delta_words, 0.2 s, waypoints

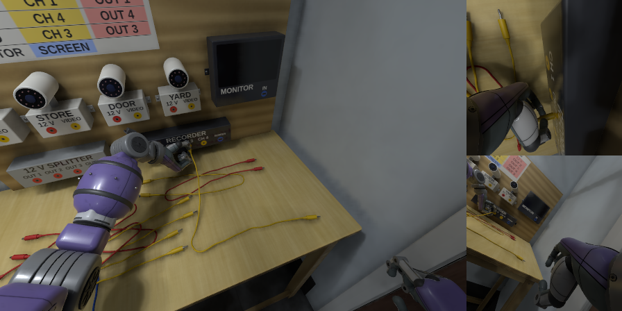R 300 433 110, -5 82 57, -7 -57 82, 18, tips 17 24 106, 17 70 108, 6 43 75, -10 40 66. L -143 445 518, 68 10 72, 6 -99 9, 0, tips 17 -35 106, 19 -56 108, 6 -45 63, -10 -43 56. Base. Head 0 43. Camera 514, 0 68 74, 100 0 0

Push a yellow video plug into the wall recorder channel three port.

R away 1 tipaway 0t500499499i499500500m500501500r500499500 L away 1 tipaway 0 close 1t501501500m500501501r500500500 B500500500
